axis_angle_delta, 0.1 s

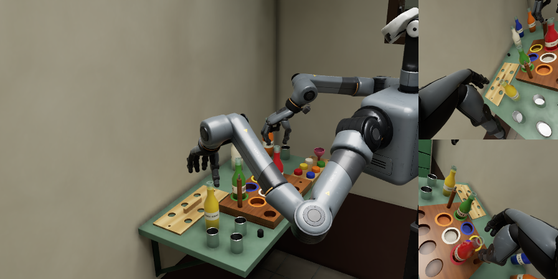R 517 66 216, 0 0 -100, 70 71 0, 43, tips 17 18 124, 26 78 125, 6 77 124, -13 40 64. L 413 483 268, 0 1 -100, -97 23 1, 96, tips 17 13 122, 29 -106 123, 6 -107 125, -18 -107 121. Base. Camera -596 1237 960, 73 -55 -41, -62 -78 -5

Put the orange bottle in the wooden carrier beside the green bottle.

right position: 3.4 -2.6 1.7; rotation: -0.01 -0.01 -1.00 5.8; gripper: 4.4; thumb: 0.0 -0.1 0.0; index: 0.0 0.0 0.0; middle: 0.0 0.0 0.0; ring: 0.0 0.0 0.2
left position: 0.0 0.0 0.0
base: 0.0 0.0 0.0
